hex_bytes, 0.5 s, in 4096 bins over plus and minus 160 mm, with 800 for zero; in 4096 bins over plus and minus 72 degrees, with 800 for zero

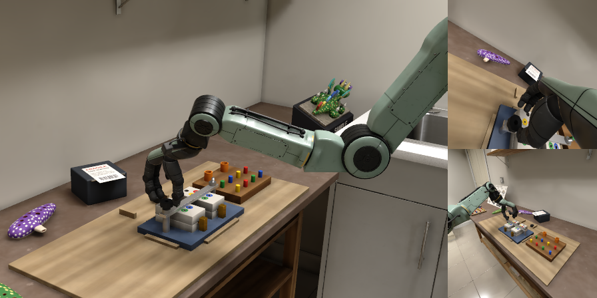R -114 570 1251, 1 100 0, -67 0 74, 41, tips 8 28 147, 30 88 150, 8 87 150, -13 48 79. Base. Camera 1477, 2 33 94, 100 -5 0

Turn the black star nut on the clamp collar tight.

8C699F80580280363998885880E8068008008008008008008008008007FA800804
